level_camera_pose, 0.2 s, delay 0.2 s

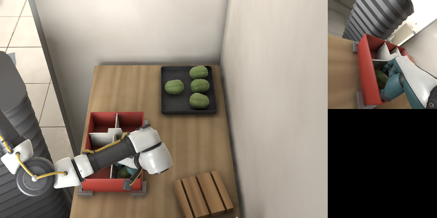R -122 1096 709, -4 99 12, -78 -11 62, 35, tips 15 12 124, 15 79 126, 6 45 63, -10 42 56, -22 42 51. Base. Camera 1140, 0 74 67, 100 0 0
R469774427496599512422489562035t500500500i500500500m500500500r500500500l500500500 B500500500

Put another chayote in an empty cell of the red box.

R469767427496599512422489562035
